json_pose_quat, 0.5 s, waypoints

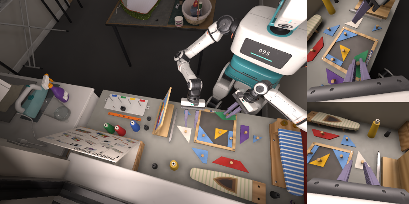R 544 -110 76, 49 30 -82, 52 -86 0, 42. L 361 25 76, 39 -23 -89, -50 -87 0, 14. Base. Camera 848 33 1013, -27 -40 -88, -65 75 -14
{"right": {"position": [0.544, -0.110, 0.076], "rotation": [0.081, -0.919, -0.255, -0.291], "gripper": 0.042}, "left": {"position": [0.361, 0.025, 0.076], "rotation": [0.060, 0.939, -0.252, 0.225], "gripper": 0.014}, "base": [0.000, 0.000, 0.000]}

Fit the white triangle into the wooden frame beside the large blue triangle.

{"right": {"position": [0.551, -0.128, 0.070], "rotation": [0.062, -0.934, -0.190, -0.296]}, "left": {"position": [0.361, 0.025, 0.067], "rotation": [0.077, 0.920, -0.313, 0.222], "gripper": 0.007}}
